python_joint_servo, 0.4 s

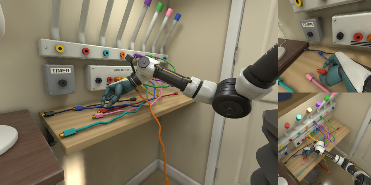R joints 25 33 94 57 -64 32, 593 -313 818, 14 67 -73, 97 -25 -4, 12, tips 15 28 124, 15 66 126, 6 44 75, -10 40 66, -21 39 60. Torso joints 255. Base. Camera 258 113 979, 40 -90 -20, -91 -41 3
arm.servo_j([0.441, 0.580, 1.637, 0.995, -1.125, 0.556])
arm.gripper.move(0.012)
arm.move_thumb(0.015, 0.028, 0.124)
arm.move_index(0.015, 0.066, 0.126)
arm.move_middle(0.006, 0.044, 0.075)
arm.move_ring(-0.010, 0.040, 0.066)
arm.move_little(-0.021, 0.039, 0.060)
torso.move(0.255)
base.move(0.000, 0.000, 0.000)

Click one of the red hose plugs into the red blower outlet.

arm.servo_j([0.491, 0.543, 1.512, 1.058, -1.140, 0.387])
arm.move_thumb(0.014, 0.028, 0.124)
arm.move_index(0.015, 0.066, 0.125)
arm.move_little(-0.021, 0.039, 0.059)
base.move(0.000, 0.000, -0.001)
